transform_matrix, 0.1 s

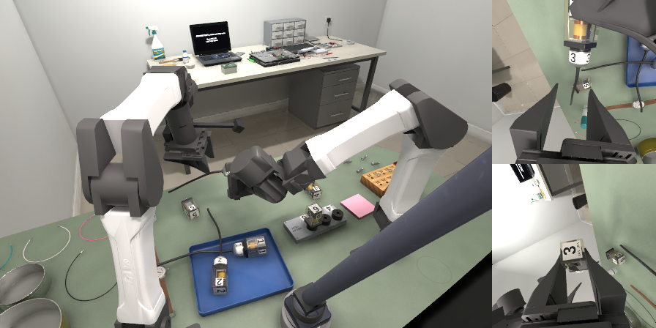R 335 -33 162, 92 11 -38, -39 12 -91, 34. L 383 61 185, 17 -13 -98, -83 52 -22, 52. Camera -203 212 611, 74 -33 -59, -42 -91 -2
right matrix: 0.057 -0.388 0.920 0.335 -0.987 0.120 0.111 -0.033 -0.153 -0.914 -0.376 0.162; gripper: 0.034
left matrix: -0.536 -0.827 0.171 0.383 -0.844 0.520 -0.133 0.061 0.021 -0.216 -0.976 0.185; gripper: 0.052

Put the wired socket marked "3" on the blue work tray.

right matrix: 0.077 -0.486 0.871 0.320 -0.968 0.172 0.181 -0.040 -0.237 -0.857 -0.457 0.164; gripper: 0.024
left matrix: -0.628 -0.756 0.185 0.383 -0.778 0.617 -0.119 0.093 -0.024 -0.219 -0.975 0.183
